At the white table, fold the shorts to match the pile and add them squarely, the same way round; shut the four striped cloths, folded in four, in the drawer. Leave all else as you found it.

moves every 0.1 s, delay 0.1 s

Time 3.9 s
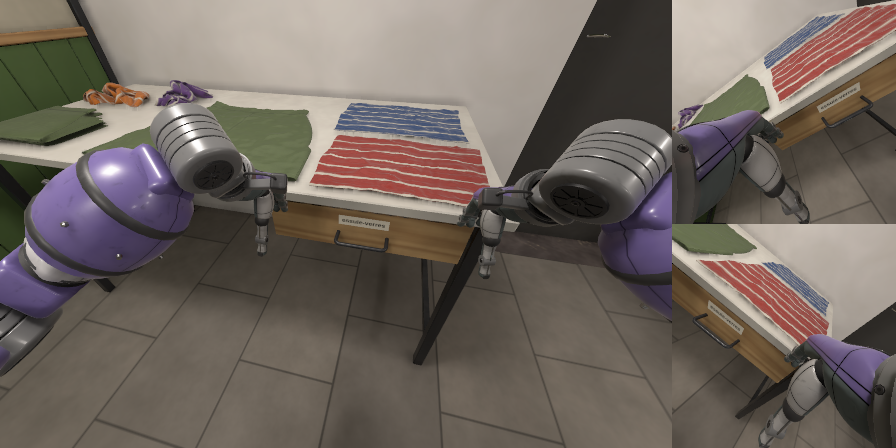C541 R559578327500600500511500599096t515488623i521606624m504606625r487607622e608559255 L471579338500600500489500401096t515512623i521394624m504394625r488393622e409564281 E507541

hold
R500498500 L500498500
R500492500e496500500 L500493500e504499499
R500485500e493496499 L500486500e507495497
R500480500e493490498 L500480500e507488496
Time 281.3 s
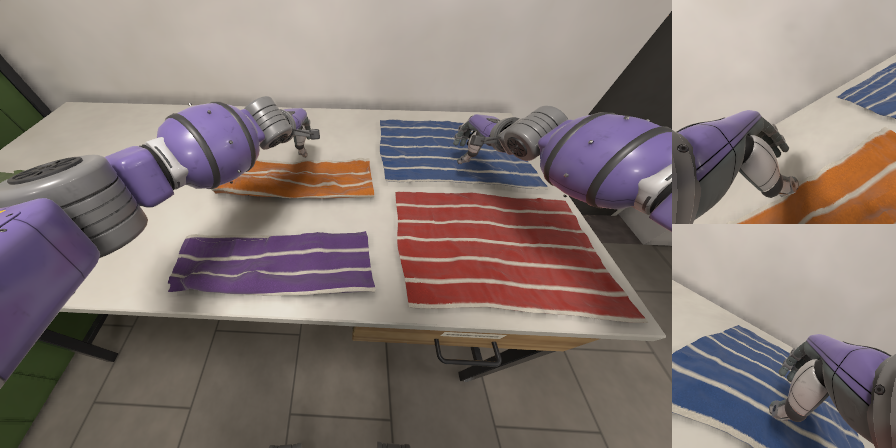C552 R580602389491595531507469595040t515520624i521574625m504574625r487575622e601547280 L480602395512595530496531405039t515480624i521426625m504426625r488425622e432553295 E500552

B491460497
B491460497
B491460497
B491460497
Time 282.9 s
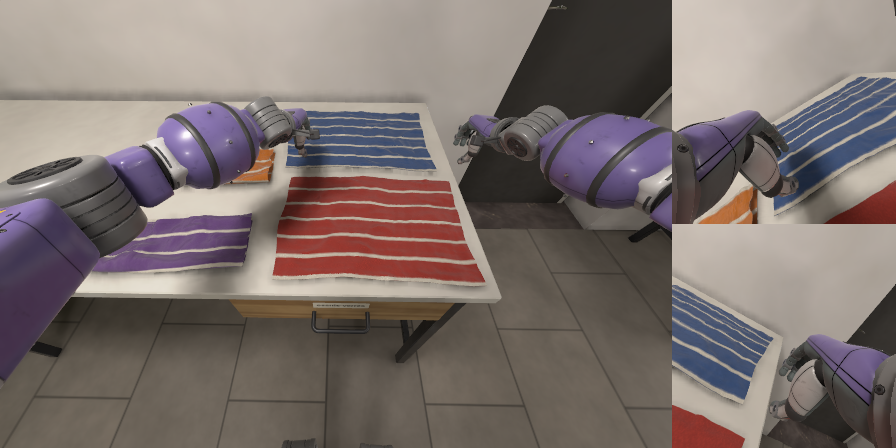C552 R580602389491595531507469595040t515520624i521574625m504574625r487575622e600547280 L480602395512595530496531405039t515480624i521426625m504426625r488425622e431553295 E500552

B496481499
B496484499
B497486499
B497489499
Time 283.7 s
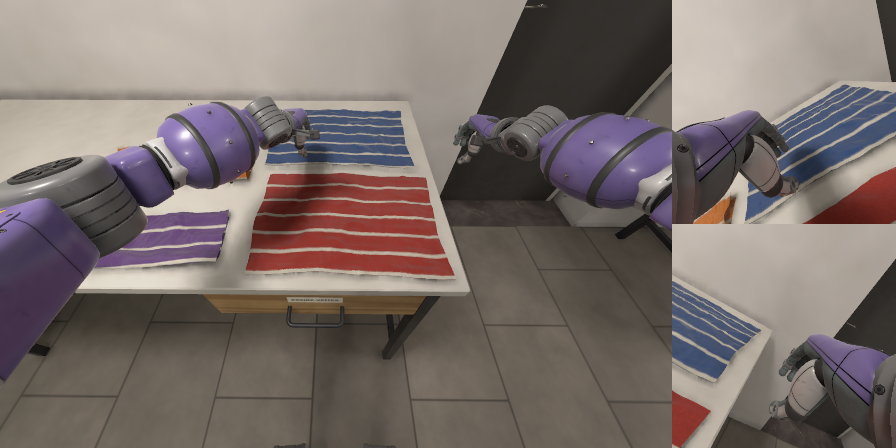C552 R580602389491595531507469595040t515520624i521574625m504574625r487575622e600547280 L480602395512595530496531405039t515480624i521426625m504426625r488425622e431553295 E500552

hold
hold
hold
R496501493499500500500t500499500i500501500m500501500r500501500 L497501493499500500500t500501500i500499500m500499500r500499500
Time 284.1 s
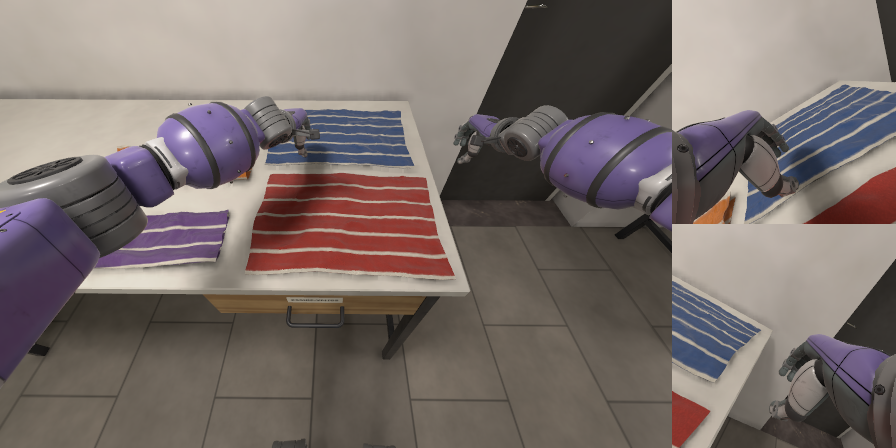C552 R580602389491595531507469595040t515520624i521574625m504574625r487575622e601547280 L480602395512595530496531405039t515480624i521426625m504426625r488425622e432553295 E500552

R490501486497500500500t500498500i500502500m500503500r500502500 L493502484497500501500t500503500i500498500m500497500r500498500
R484502477496499499500m500502500 L489502474496499501500m500498500
R479503471495499499500t500497500i500502500m500502500r500502500 L487503468495499501500i500498500m500498500r500498500
R478504468494499499500i500502500m500502500r500502500 L486504466494500501500t500502500i500498500m500498500r500498500
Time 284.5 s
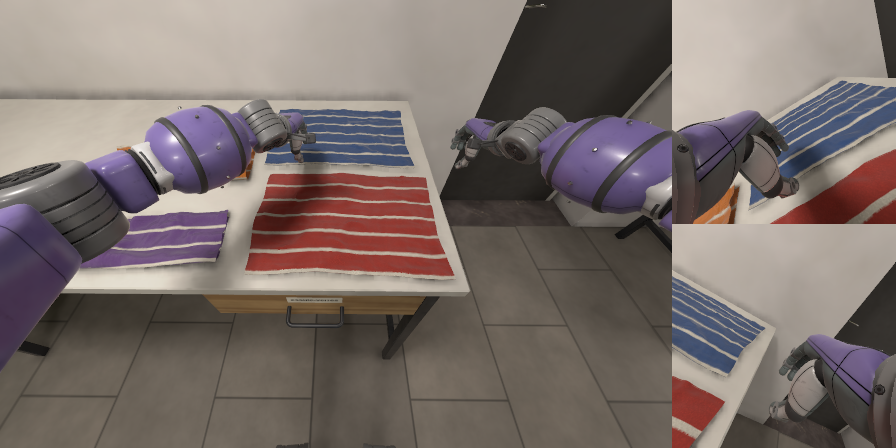C552 R576602383492596528507473596043t515518624i521576625m504576625r487577622e604548277 L477602388511596527496527404043t515482624i521424625m504424625r488424622e425553292 E500552

R478504468494499499500t500497500i500502500m500502500r500502500 L486504465494500501500t500502500i500498500m500498500r500497500e472497487
R478503468494499499500i500502500m500502500r500502500 L486504465494499502500t500503500i500498500m500498500
R478504468494499500500t501498500i500503500m500502500r500502500 L485503465494499502500i500498500m500498500r500498500
R478504468493499500500t501498500m500502500r500503500e505497495 L485504465493500501500t501503500i500497500m500498500r500498500
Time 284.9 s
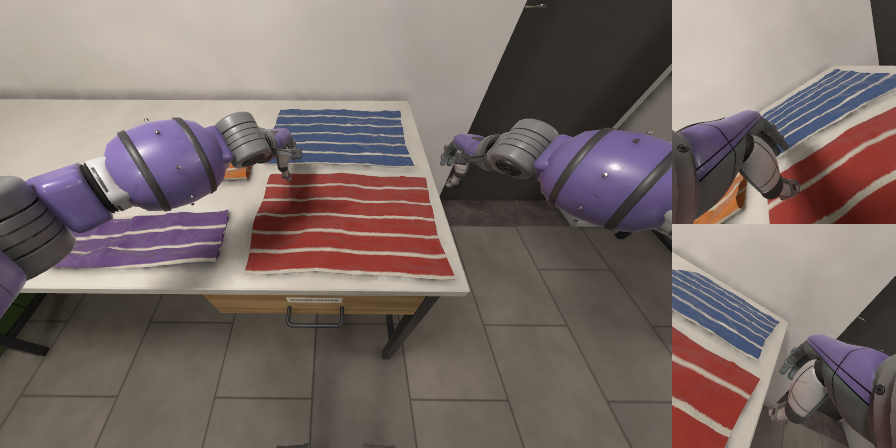C552 R567604368493598520505480598048t514515624i521578625m504579625r487579622e608548272 L471604373509598519497520402048t514485624i521422625m504421625r488421622e413553286 E500552

R478504469493499499500t500498500i500502500m500502500e504496497 L486504466493500501500m500498500r500498500
R477503469494499499500t500497500i500502500m500503500r500503500 L486504466494499501500t500503500i500497500m500497500r500497500
R478505469494499499500 L486505466494499501500t500502500
R481509472494499499500t500497500i499502500m500502500r500502500 L488508470494500501500t500502500i500498500m500498500r500498500e484495486
